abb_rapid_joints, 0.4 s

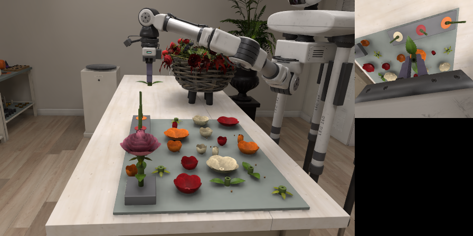R joints -31 113 85 62 -109 -105 -22, 844 -34 1170, 0 0 -100, -23 -97 0, 15. Torso joints 669. Base. Camera 1053 999 1381, -29 -90 -33, -96 29 4
MoveAbsJ [-30.6,113.0,85.1,62.3,-108.8,-104.6,-22.0], vmax, fine, tool0;
g_MoveTo 15.4;
Set_torso [668.6];
Set_base [0.0,0.0,0.0];

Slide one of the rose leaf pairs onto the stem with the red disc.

MoveAbsJ [-16.9,112.9,88.1,49.1,-106.8,-106.1,-23.3], vmax, fine, tool0;
g_MoveTo 15.0;
